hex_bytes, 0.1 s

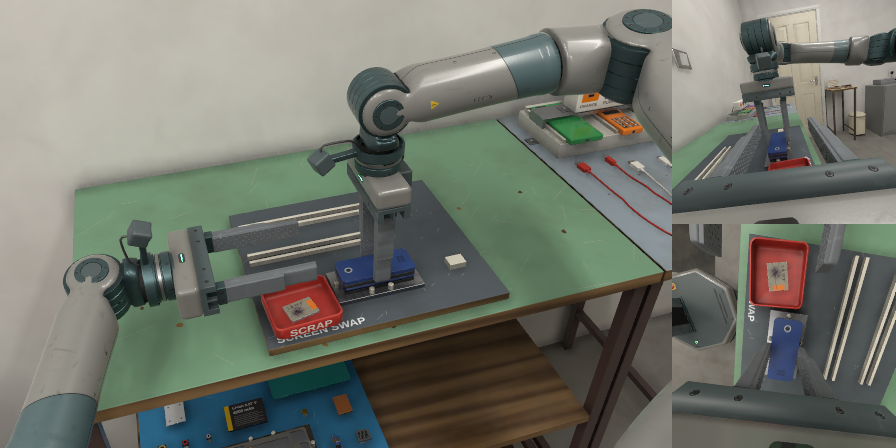R 50 615 732, 0 100 0, -29 0 96, 47. L -58 540 668, 96 0 30, 30 0 -96, 85. Base. Camera 671, -1 60 80, 100 1 0

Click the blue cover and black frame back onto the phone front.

7FF7FF807800800800B5D800800800800800800560800800800
